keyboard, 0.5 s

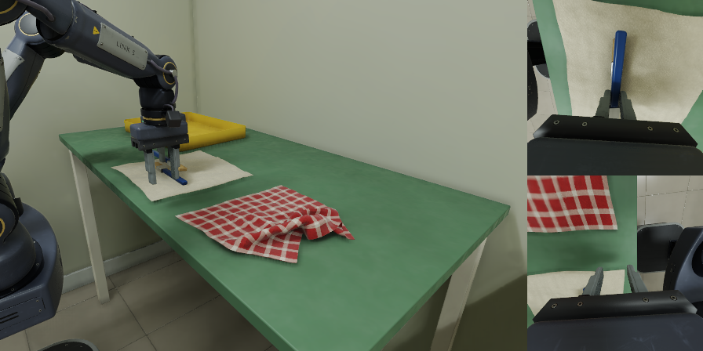R -217 267 677, 0 100 0, -76 0 -65, 43. L -268 286 873, 0 100 0, 76 0 65, 16. Base. Camera 340, 1 36 93, 100 -3 0

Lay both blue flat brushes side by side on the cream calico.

L> d2 f21 s3 x16
